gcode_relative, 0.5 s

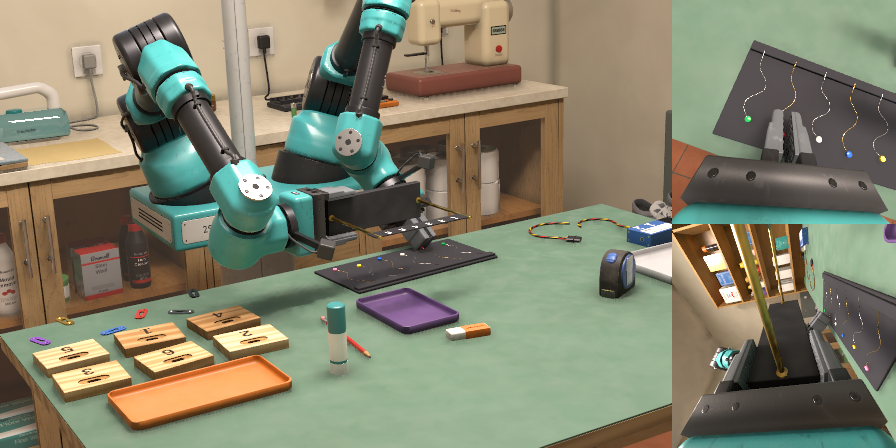R 699 -140 931, -7 100 -1, 0 -1 -100, 60. L 596 69 827, 71 19 -68, 25 -97 0, 7. Camera 2222 -937 1401, -86 44 -27, 47 88 -5

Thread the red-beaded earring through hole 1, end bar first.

T1 G91 G1 X0.0 Y0.0 Z0.0 A0.0 B0.0 C0.0 S49.9
T2 G91 G1 X2.9 Y-0.2 Z23.0 A-1.8 B-0.8 C1.8 S4.8
